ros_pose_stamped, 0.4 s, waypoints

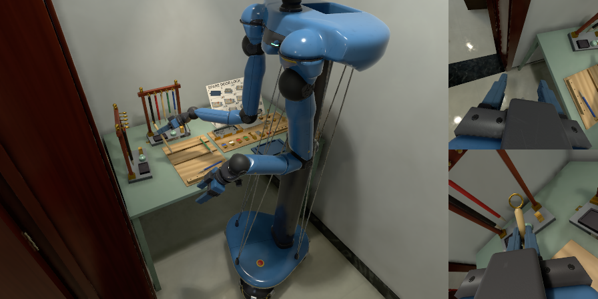R 565 -382 987, 90 -1 -43, -19 -91 -37, 11. L 420 222 1063, 62 -23 -75, -23 -97 11, 62. Base. Camera 490 962 1851, -17 -77 -61, -97 23 -1
right_pose: {position: {x: 0.5653, y: -0.3821, z: 0.9874}, orientation: {x: -0.825, y: 0.183, z: -0.524, w: 0.109}}
right_gripper: {position: 0.0109}
left_pose: {position: {x: 0.4204, y: 0.2216, z: 1.0635}, orientation: {x: 0.930, y: -0.088, z: 0.344, w: 0.093}}
left_gripper: {position: 0.0617}
base: {forward: 0.0000, left: 0.0000, turn_left: 0.000}

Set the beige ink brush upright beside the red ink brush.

right_pose: {position: {x: 0.6229, y: -0.3573, z: 1.0312}, orientation: {x: -0.752, y: 0.028, z: -0.654, w: 0.076}}
right_gripper: {position: 0.0000}
left_pose: {position: {x: 0.4205, y: 0.2216, z: 1.0635}, orientation: {x: 0.930, y: -0.088, z: 0.344, w: 0.093}}
left_gripper: {position: 0.0613}
base: {forward: 0.0000, left: 0.0001, turn_left: 0.000}
